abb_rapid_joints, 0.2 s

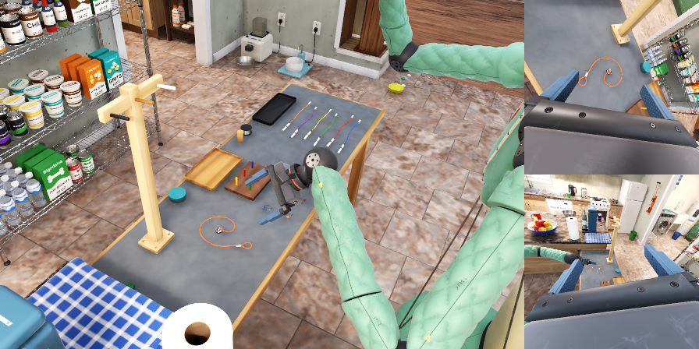R joints 66 23 -17 112 -90 79 -25, 711 -60 667, 24 94 -24, 92 -14 37, 110. L joints 15 50 -19 130 11 -95 -89, 690 416 150, 67 37 -65, 70 -61 37, 110. Torso joints 690. Camera 261 1186 985, 36 -67 -64, -87 -49 3
T_ROB_R: MoveAbsJ [66.2,23.1,-16.8,112.1,-89.7,79.0,-25.0], vmax, fine, tool0;
T_ROB_R: g_MoveTo 110.0;
T_ROB_L: MoveAbsJ [15.0,49.5,-18.9,130.4,10.8,-94.7,-88.8], vmax, fine, tool0;
T_ROB_L: g_MoveTo 110.0;
Set_torso [690.3];

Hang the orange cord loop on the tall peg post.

T_ROB_R: MoveAbsJ [66.3,23.1,-16.8,112.1,-89.7,79.0,-25.0], vmax, fine, tool0;
T_ROB_L: MoveAbsJ [14.7,51.0,-20.8,129.7,12.6,-95.4,-94.0], vmax, fine, tool0;
Set_torso [689.3];
